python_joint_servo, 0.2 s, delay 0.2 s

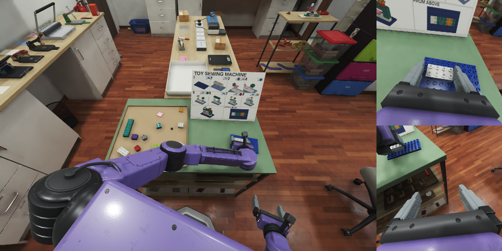R joints 130 135 -14 131 147 -43 -90, 336 -260 799, 82 0 -57, 0 -100 0, 94. L joints 51 -10 92 50 -28 82 73, 609 -80 813, 81 15 -56, 18 -98 0, 71. Torso joints 806. Base. Head 23 54. Camera 118 28 1512, 54 23 -81, 39 -92 0
right.servo_j([2.263, 2.356, -0.251, 2.281, 2.572, -0.759, -1.576])
right.gripper.move(0.094)
left.servo_j([0.890, -0.183, 1.600, 0.871, -0.497, 1.426, 1.279])
left.gripper.move(0.071)
torso.move(0.806)
base.move(0.000, 0.000, 0.000)
head.move(0.401, 0.938)

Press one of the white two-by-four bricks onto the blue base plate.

right.servo_j([2.264, 2.356, -0.251, 2.280, 2.571, -0.758, -1.576])
left.servo_j([0.891, -0.183, 1.600, 0.871, -0.496, 1.427, 1.278])
left.gripper.move(0.031)
